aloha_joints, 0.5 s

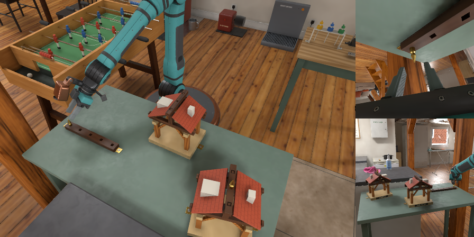R joints -8 -8 124 -36 24 48, 690 32 84, 70 -15 -69, 21 98 0, 38. Camera 879 903 825, -49 -50 -71, -72 69 0
[-0.137, -0.144, 2.158, -0.630, 0.427, 0.830, 0.35]

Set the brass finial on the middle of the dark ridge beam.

[-0.129, -0.086, 2.182, -0.756, 0.364, 0.967, 0.35]
